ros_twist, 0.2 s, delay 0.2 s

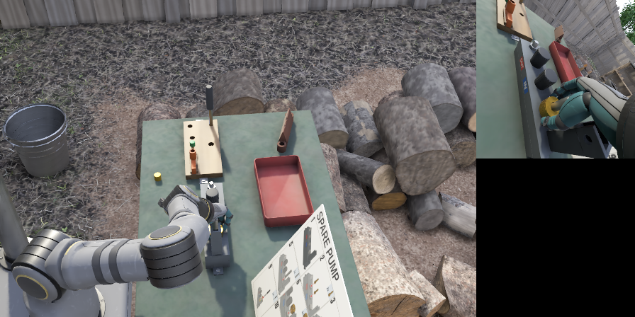R 369 263 67, -1 -1 -100, 77 64 -2, 37, tips 12 14 105, 20 63 105, 6 64 105. Base. Camera 351 -682 1194, 6 73 -68, 100 -9 -1

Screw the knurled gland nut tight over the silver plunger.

twist: {linear: {x: 0.001, y: -0.002, z: 0.002}, angular: {x: -0.02, y: -0.02, z: 0.01}}
gripper: {position: 0.035}
thumb: {thumb_x: -0.002, thumb_y: 0.010, thumb_z: 0.000}
index: {index_x: 0.001, index_y: -0.005, index_z: 0.000}
middle: {middle_x: 0.000, middle_y: -0.005, middle_z: 0.000}
cmd_vel: {linear: {x: 0.000, y: 0.000}, angular: {z: 0.00}}
